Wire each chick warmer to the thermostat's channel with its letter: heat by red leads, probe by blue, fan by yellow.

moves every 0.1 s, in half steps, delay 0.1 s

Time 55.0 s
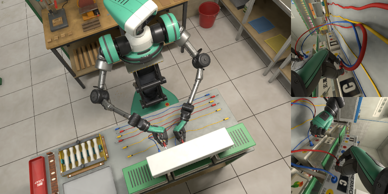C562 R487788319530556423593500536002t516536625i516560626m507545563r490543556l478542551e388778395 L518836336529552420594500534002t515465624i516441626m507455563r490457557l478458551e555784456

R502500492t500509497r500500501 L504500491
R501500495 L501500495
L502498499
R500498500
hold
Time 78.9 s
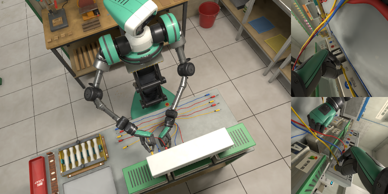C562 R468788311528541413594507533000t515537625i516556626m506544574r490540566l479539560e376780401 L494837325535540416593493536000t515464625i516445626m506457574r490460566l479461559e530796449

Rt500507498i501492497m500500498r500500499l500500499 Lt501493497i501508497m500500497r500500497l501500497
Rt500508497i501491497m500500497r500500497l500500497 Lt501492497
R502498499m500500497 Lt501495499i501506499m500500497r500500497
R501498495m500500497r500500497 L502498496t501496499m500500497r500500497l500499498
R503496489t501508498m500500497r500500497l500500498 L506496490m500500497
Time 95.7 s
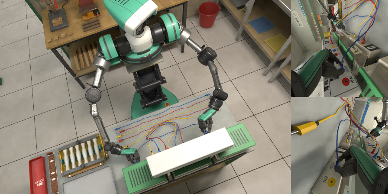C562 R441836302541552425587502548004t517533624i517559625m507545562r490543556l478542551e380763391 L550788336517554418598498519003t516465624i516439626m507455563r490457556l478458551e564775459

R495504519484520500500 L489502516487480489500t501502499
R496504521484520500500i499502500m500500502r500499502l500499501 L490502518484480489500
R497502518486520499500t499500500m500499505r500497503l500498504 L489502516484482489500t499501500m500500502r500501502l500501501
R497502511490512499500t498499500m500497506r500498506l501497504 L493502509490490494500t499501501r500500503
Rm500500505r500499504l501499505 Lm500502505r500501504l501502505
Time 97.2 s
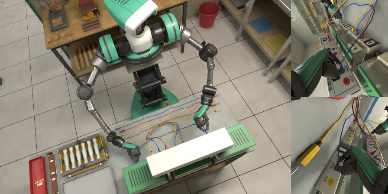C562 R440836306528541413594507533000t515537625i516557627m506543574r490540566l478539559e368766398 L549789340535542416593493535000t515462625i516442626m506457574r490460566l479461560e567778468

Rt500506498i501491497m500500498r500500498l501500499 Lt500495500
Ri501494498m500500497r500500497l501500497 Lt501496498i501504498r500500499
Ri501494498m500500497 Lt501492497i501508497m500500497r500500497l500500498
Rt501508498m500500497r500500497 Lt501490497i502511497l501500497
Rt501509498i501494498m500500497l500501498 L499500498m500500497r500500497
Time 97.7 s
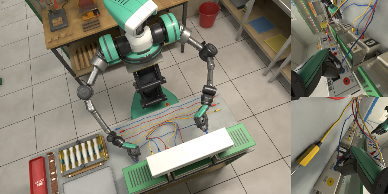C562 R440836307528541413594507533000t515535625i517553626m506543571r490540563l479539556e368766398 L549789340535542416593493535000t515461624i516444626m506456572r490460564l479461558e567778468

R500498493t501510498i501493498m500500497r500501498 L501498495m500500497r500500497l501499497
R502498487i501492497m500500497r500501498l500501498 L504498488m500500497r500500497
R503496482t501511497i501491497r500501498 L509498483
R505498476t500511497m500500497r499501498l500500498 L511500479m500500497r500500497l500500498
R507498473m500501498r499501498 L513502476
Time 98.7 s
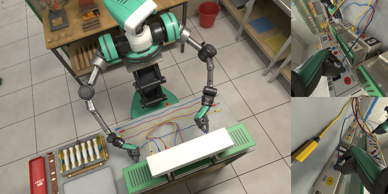C562 R440835305528542414594507534000t516538625i516555626m506545565r490543557l478542552e371766396 L549788338534542416594493535000t516461625i518444627m506456565r490459558l479459552e566778465

R503500477 Li500510496r499499499l500499500
R499500487m500500501r500499501l501499501 L509506492m500500501r500499501l500500501
R496500498m500499502r500499502l501499502 L504504502m500500503r500500502l500500502
R496502500m500499503r500499503 L502504503t500490497i501512497m500501503
R497500502 L502502503i502512496m500500502
Rt500505498i501493498m500500503r500500502l500500502 L502500503t501494498i501508497m500500502r500500502l501500501
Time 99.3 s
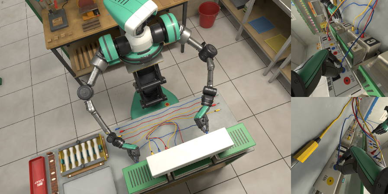C562 R440835305528542413594507533000t515538625i516555627m506544567r490542560l479541554e369766397 L549788338535542416593493535000t514460625i516443627m506456567r490459560l478459554e567778467

R498500501t500498499i500501499m500500505r500500502l500499504 Lt501503499i500500498m500500504r500502503l501502503
Rt500493500i499507499m500500506r500501503 L502500503t501508500i499494499m500500502r500502504l500500503
Rt500493500i499507499r500500502l501498503 Lt501509500i499494499m500500502r500502503l500500503
Rt500494500i499507498r500500502l500500502 Li499494499m500500502r500500502l500500502
Rt500498500i500503500 Lt500503500i500497500r500500502
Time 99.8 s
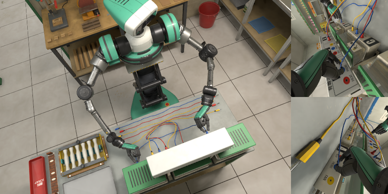C562 R439835305527541413594507533005t515532625i515561626m506544574r490542563l479539558e368766398 L549788339535542416593492535006t515468625i515439625m506456571r490461564l478460558e567778468

Rr500500502l500500501 Lm500500502
R500498500r500499501 Li500500501r500499501l500500501
R499494503r500499501 L498496501i500501500m500500501r500499501
R499490503500502500500r500499501 L498490504l501501501
R498484508500506500500 L494482513500496500500
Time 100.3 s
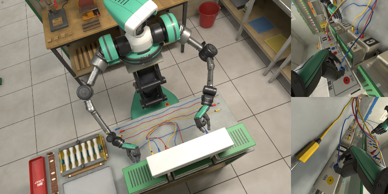C562 R439835306527541413594507533008t515531625i516563626m506544574r490541565l479539560e367765398 L549788339535542416593492535008t515470625i516437626m506456573r490460566l478460559e567778468

R498478513501510497500 L491476524499492503500
R495478519501518497500 L484472540499484503500
R498478524502526496500 L482472552499476503500
R499480526503530498500 L486478559499472503500
R497484525503530498500 L495488559500470504500
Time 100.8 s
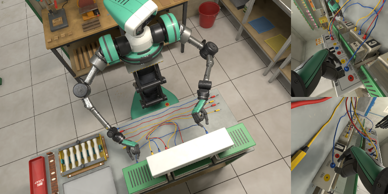C562 R438829311511543410599505515008t515531625i516563626m506544574r490540566l479539560e360769405 L547781350548542423586494550008t515470625i516437625m506456574r490460566l479461560e569779475

R495486524503532498500e489572556 L509500562500468504500
R494482525502536496500e500578558 L524512567500464504500
R493480523502540496500e512576556 L534526568500462504500e501514556
R491482524502540496500 L541538564500462504500e497514553
R488486523502540496500 L547548556500462504500
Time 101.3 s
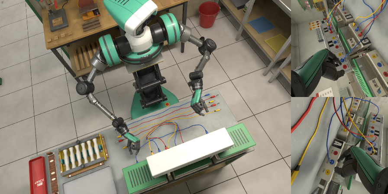C562 R436825317487545412599503486008t515531625i516563626m506544574r490540566l479539560e360787419 L552784367566544439568497573008t515470625i516437625m506456574r490460566l479461560e569784488

R487494522502540496500 L548560546500462504500
R482502517502540496500 L549568536500462504500
R479508515502540496500 L549574531502460503500
R479512515502540499500 L550576529502460503500
R479514515502540499500 L550574529499462503500
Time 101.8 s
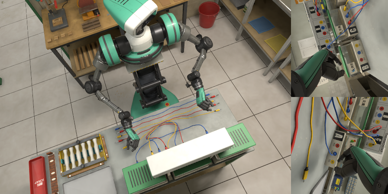C562 R430825322458548423588500452008t515531625i516563626m506544574r490540566l479539560e369800428 L566801379581547466539499592008t515470625i516437625m506456574r490460566l479461560e563792496

R478512513501540497500 L548572530499462503500
R476514514502538499500 L544570527500462504500
R477514512503538498500 L539566523500462504500
R480516510503538498500 L535562519500462504500
R484518505502540499500 L531558517502462503500e470526476
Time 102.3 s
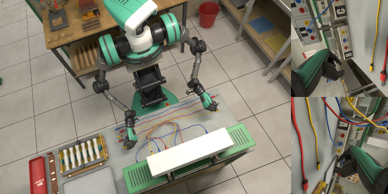C562 R422829327433551446562500422008t515531625i516563626m506544574r490540566l479539560e380807431 L579821388586550498502501600008t515470625i516437625m506456574r490460566l479461560e553801495

R488518503502540499500 L528554516502462503500
R491518501501536497500 L526548512499464503500
R493516500502532499500 L523544512499470503500
R495512499502526499500 L518534510499476503500
R497508499502516499500 L511522507499484503500
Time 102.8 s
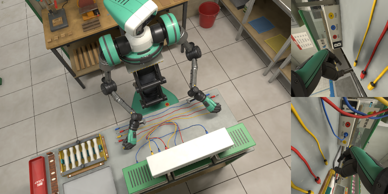C562 R419834328421553469537500407008t515531625i516563626m506544574r490540566l479539560e393809428 L585833392582552522474500597008t515470625i516437625m506456574r490460566l479461560e546805489

R498504501500508500500 L505510504500490500500
R498500501500504500500 L501504502
L500500500500500500500
hold
hold
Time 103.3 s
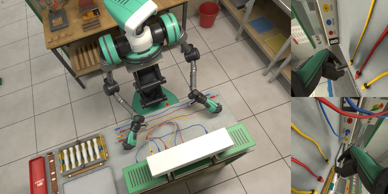C562 R418835328420553474531500405008t515531625i516563626m506544574r490540566l479539560e395809428 L586835393581553527468500595008t515470625i516437625m506456574r490460566l479461560e545806487

hold
R499512503500494500500 L493512497500504500500
R499528505500488500500e476500510 L488528496500506500500
R499540505500486500500 L488538496500506500500
R499544505500486500500 L491540496500504500500
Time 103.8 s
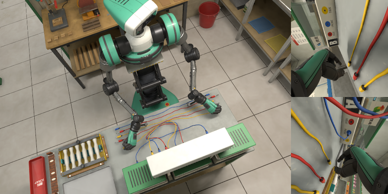C562 R418838329421553469536500407008t515531625i516563626m506544574r490540566l479539560e391809429 L585839392581553525471500596008t515470625i516437625m506456574r490460566l479461560e544806488

R499534503 L495536499
R501522502 L500524500
L500512500
R501502502 L500504500
hold
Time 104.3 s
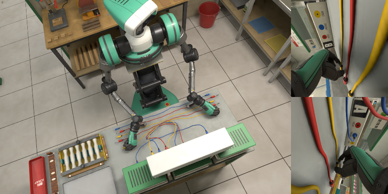C562 R418845329422553465541500409008t515531625i515564626m506544574r490540566l479539560e390810431 L584845392582552524472500596008t514470624i515437625m506456574r490460566l479461560e543807487

R500502500t500504500i500496500 Lt501496500i500502500
Rt500506500i500494500 Lt501494500i500504500
Ri501493500
Rt500506499i501492499 Lt501494500i500505500
Rt500506500i501491499 Lt501495500i501506500
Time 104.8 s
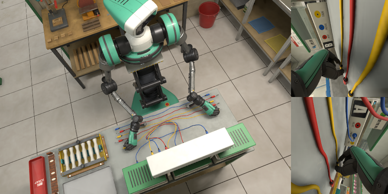C562 R418845329423553465541500409001t515536625i515561627m506544574r490540566l479539560e390810431 L584845392582553524472500596002t514465625i515439626m506456574r490460566l479461560e543807487

Rt501504499i501493498 Lt501498500i501507500
Rt501509497i502488496m500500498r500500498l500501498 Lt501495498i501506498
Rt502514495i503484494m500500497r500500497l501500497 Lt502490496i502511495m500501498r500500497l500500498
Rm500500497 Lt502486495i503514494m500500497
Rt502514495i503483494m500500497r500500497l501501497 Lr500500497l501500497
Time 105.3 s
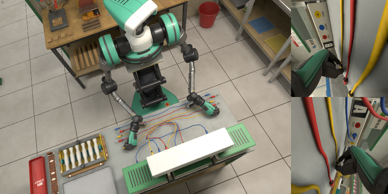C562 R418844329423553465541500409000t515537625i516559626m506544572r490540564l479539558e390810431 L584845392582552524472501596000t514463624i516440626m506456573r490460565l479461559e543807487

Rm500500497r500500497l501501497 Lm500500497r500500497l501499497
Rm500500497 Lm500500497r500500497
Rm500500497r500500497l500500498 Lm500500497r500500497l500500498
Rt502516494i503481493m500500497l500500498 Lt502486495i503516494m500500497r500500497l500500498
R500498500t502518493i503480492m500500497r500501497l500500498 L499498503t502484494i503518493m500500497l500500498
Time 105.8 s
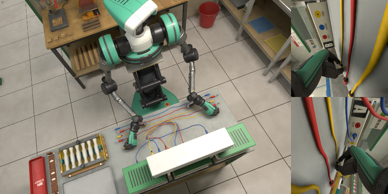C562 R418844329423553465541500409000t515537624i516559626m506544567r490540559l479540553e390810431 L584845392582552524472501596000t515462624i517440626m506456567r490460560l479461554e543807487

R500492500m500500497l500501498 L498492501m500500497r500499497l500499498
R501482497500496500500t502515495i503482494m500500497 L495478499501504502500i502518493m500500497l500499498
R500474496500492500500t501510497i502488496r499501498 L490460494500508500500t502489496i501513495m500500497
R500472493500484500500t501509498i502489497m500501498l500501499 L480446491500516500500t501494498i500509497m500499498r500499499l500499499
R503474489500478500500t501509497m500501499r499501499 L471434482500522500500t501493498
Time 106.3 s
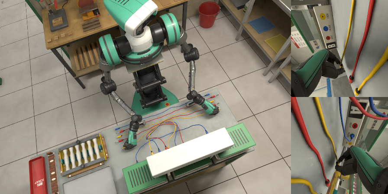C562 R418840328425553461546500411000t515536625i516558626m506544564r490542556l479541551e387809431 L582838391583553519478500598000t515463624i516441625m506456563r490459557l478459552e545806489

R502480485500470500500i502490497r500501500 L462426476500530500500i501508498r499498499
R503486482500466500500 L456422473500534500500e533478508
R504488479499464498500t501511496i501489496 L453420472501538502500t501491497i501509497e535476505
R504486479499462498500i501489496 L455420471501538502500t501489496i502511496e532476499
R505488481500462500500t502513496i502487496 L456422473501538502500t501487496i502513496
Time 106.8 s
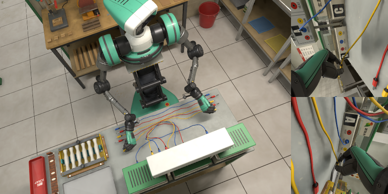C562 R420836322440553440571500430000t515536624i516558626m506545563r490542556l478542551e375804430 L570818382584554492509499600000t515463624i516441625m506455563r490457556l478459551e553801491

R505488481500462500500t502515495i502486495 L456420473500536500500t502486495i503514495
R504488479502462499500t502516495i503484494 L455420471500536500500t502484494i503516494
R503486477502462499500t502517494i503482493 L455420471501538502500t502483494i503518493
R503486477499464498500t502519493i503481492r500501499 L457422470501538502500l500499499
R503486477499462498500 L457422470501538502500i502517493
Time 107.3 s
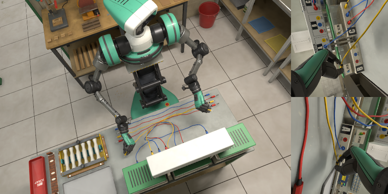C562 R423833316464553423591500458000t515537624i516557626m506545563r490543556l478542551e363794424 L558797373576555465542499591000t515462624i516441626m506455563r490457556l478458551e560794486

R505486476500462500500 L458426469501538502500
R505486476502462499500 L459432466501536502500
R506488478502464499500 L461450458500536500500
R504488479500464500500 L465466453500534500500
R510492485500470500500 L474482457501528502500
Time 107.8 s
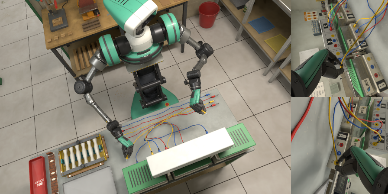C562 R426830310492554416600500491000t515537624i516557626m507545563r490543556l478542551e356775412 L546781362560555443570498572000t515463624i516442625m506455563r490457556l478458551e564787476

R502494487500480500500 L483496464499522503500
R499500491502484499500t502514495i503486495 L485502467499518503500t502485495i503515495
R500500493502484499500t501513496i502487496 L484502470500516500500t501486495i502513495
R494498490500482500500t501510497i502491497e525428457 L485502467500518500500t501492498i501507498m500500499r500499499
R492502484499476503500 L483506452501526502500
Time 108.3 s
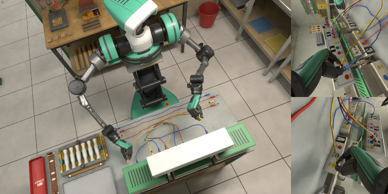C562 R427829307507554416600499508000t515537624i516558626m507545563r490543556l478542551e359756401 L541781353549556433581499558000t515463624i516441626m507455563r490457556l478458551e563784470

R493504481499468503500 L481508437501532502500i501508498m500500501r501500500l501501501
R500506484501466502500r500500501e544482469 L488508437500530500500t501491497i501509497m500500501r500500501
R502508487503472501500l500500501e536504478 L495508449500526500500t501490496i502512496
R501506495503482501500e524512486 L502504468498520501500t501488496i502513495r499500500
R501504497501488502500 L504502484498512501500t501490496i502511496l500499499
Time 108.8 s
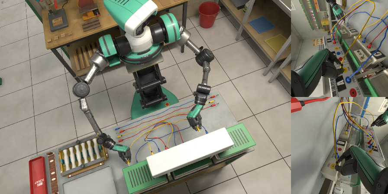C562 R427831303527554420595499532000t515537624i516558626m507545563r490543557l478542551e368751394 L538784338530557424593499536000t515463624i516441626m507455563r490457557l478459551e561780459

R500500500 L503498493t501492498i501508498
L502500499500502500500
Ll500501501
hold
hold
hold
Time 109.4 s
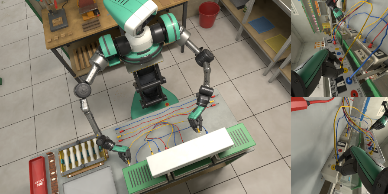C562 R427831303529554421594500534000t515537624i516558626m507545563r490543557l478542552e369752393 L538783337528557422594500534000t515463624i516441626m507455563r489457556l478459552e560780459

R502500499 L502502499503500501500
R505512492503500501500 L506512490508504502500
R508524486e525526492 L508522481512506504500
R507520489503500501500e517522497 L507518484
Re504510500
L500498500500500500500
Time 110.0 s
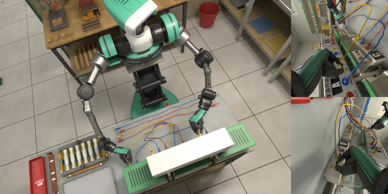C562 R428835301528556422594500534000t515537624i516558626m507545563r490543557l478542552e373756392 L540788334525562425595500531000t515463624i516441626m507455563r489457556l478459552e559779455

hold
hold
hold
R499504498500498500500 L499500498
R498506497 L501500497499500498500
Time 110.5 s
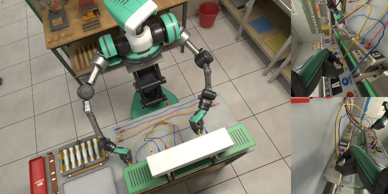C562 R428835301528556422594500534000t515537624i516558626m507545563r490543557l478542552e373756392 L540787335524562425595500531000t515463624i516441626m507455563r489457556l478459552e559779455

R500504496 L501500495
R503498493 L501500495
R503498493 L501500495
R501498495 L503500493t500493498i502509497
R503500493 L502498492
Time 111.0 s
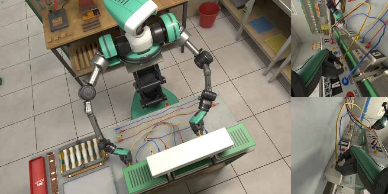C562 R428835300529556422594500535000t515537624i516558626m507545563r490543557l478542552e375757391 L540787333525561425595499531000t515463624i516441626m507455563r489457556l478459552e558778454

R503498493 L501498495
L501498497
R501498497
Rt501510497i501490497
Rt501511497i501489497
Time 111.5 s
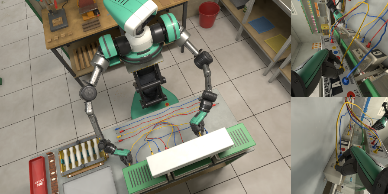C562 R428835299529556422594500535000t516537624i516558626m507545563r490543557l478542552e377757391 L540787332525561425595499531000t515463625i516441626m507455563r489457556l478459552e558778453

Rt501512496i501487496
Rt501514496i502485495r500500499l500500499
Rt501515495i503483494
Rt501517494i503482493
Rt502524489i505474488l501500500 L502500499t500488496i501512496
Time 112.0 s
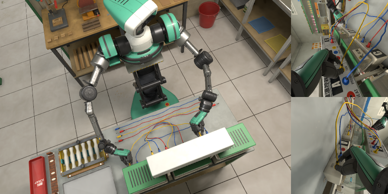C562 R429835299529556422594500535000t516538625i516559626m507545563r490543556l478542551e377757391 L540787332525561425595499531000t515463625i516441626m507455563r489457556l478459552e558778453

Rt503528487i506470486 Lt501487495i502513495
R501500495 L501500495t501486495i502514495l501499499
R502500492t502528487i506470486 L504500491
R504500488 L504500488
R505500485 L505502485t500484495i502517494
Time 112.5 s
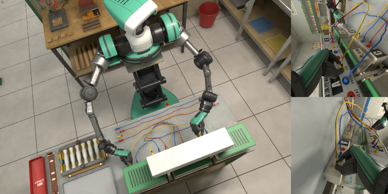C562 R429835298529556422594500535000t516538624i516558626m507545563r490543556l478542551e378758390 L541787331525562425595500531000t515463624i516441626m507455563r489457556l478458551e557777452

R505502485 L505502485t501481493i503519492
Lt501479492i504522491m500500499
R503500489500500500500 Lt501476490i505524489
Lt501473488i505526488
Lt501472487i505527487
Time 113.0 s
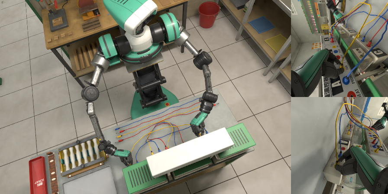C562 R429835297529556423594500535000t517538624i516558626m507545563r490543556l478542551e380759390 L541787330525562425595500531000t516462624i516442625m507455562r489457556l478458551e556777451

hold
hold
hold
hold
R501500495t500521491i504476490 L502502496t501480492i503522491
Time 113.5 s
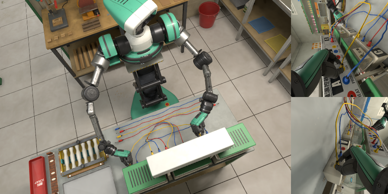C562 R429835297530556423594500535000t517538624i516558626m507545563r490543556l478542551e380759390 L541787330525561425595500531000t516461624i517442625m507455562r489457556l478458551e557777451

R500502500t500507498i501492498 L500502500t500493498i501508498
R499502503498500501500t500499500i499500500 L498504504496498498500t500501500i501500500
R499504505494500501500t500499500i499501500 L498504508492498495500t500501500i501499500
R496506512485502502500t500498500i499501500 L493506516485498490500t500501500i500498500
R493510520479502501500i500502499 L490508522479498485500t501502499i500498499
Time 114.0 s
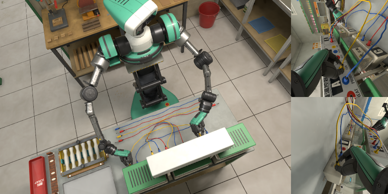C562 R429836298528552419594502535002t516535625i516560627m507545563r490543556l478542551e376758391 L540788332528556422595498532002t515464624i517439626m507455562r489457556l478458551e558780455

R494508525479502501500t501496500i499505499m500500502r500499501l500499501 L488508526478498483500t501503499i500497499
R493506520481502500500t500495500i499504499m500501504r500500503 L488506523480498486500
R496502512488502500500t500497500i500502500m500499506r500499504l500498505 L492504514489498493500t500503500i500499500m500501502r500501502l500501501
Rt499499500i500499500m500497506r500498507l500499504 L498502504496500498500t499502501i499501501m500501507r500502503l500502504
R502500499m500498505l501498504 Lt499502501i499501500m500502507r501503505l501503504
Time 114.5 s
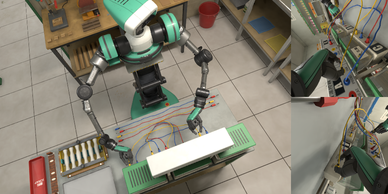C562 R427837302527541413594507532008t516531625i515564626m507544569r490542561l478540555e369761396 L538789336534542416594493535006t516468624i516437625m507456565r490458558l478459552e560784462

Rm500500505r500499504l501498503 Li499501500m500501507r500501506l501501505
Rl501499503 Lm500499504
R501496502r500500502 L501498502m500499503r500500504l500500503
R501494502t500503500i501495500l500501502 L502500503t500497500i500503500m499500503r500500503l500501503
R499496503t500506500i501493500 Lt500494500i500505500
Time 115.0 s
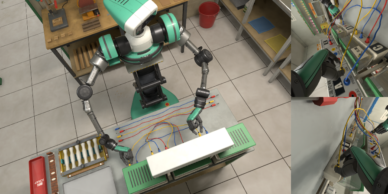C562 R427836302527541413594507532006t515532625i515562626m507544574r490540565l479539559e369761396 L539789336534542416594493534006t515468625i516438626m507456573r490460565l478461558e560784463

Ri501493500 Li500505500m500500502r500500501
R500498500t500505500i501493500 Lt500495500i501506500
Rt500505500i501494500 Lt500495500i501506500
Rt499501500i500496499 Lt500495500i501503500
Rt500506498i501493497m500500499r500500499l500500499 Lt500497499i500504499
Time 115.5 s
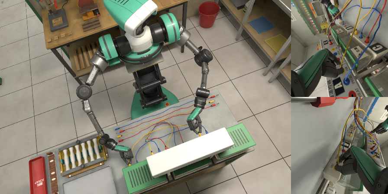C562 R427836302527541413594507532000t515537625i516555627m507544574r490540566l479539559e368761396 L539789336534542416594493534000t515462625i516444627m506456574r490460566l478461559e560784463

Rt500511496i501488496m500500497r500500497l500500497 Lt500491497i501511497m500500497r500500498l501499498
Rl501500497 Lt500490497r500500497
R501500495m500500497r500500497 L502498496m500500497l501499497
R503498489m500500497r500500497l501501498 L504496491i502511496m500500497r500500497
R503498486t501509498m500500497l500500498 L506498487m500500497r500500497l500500498
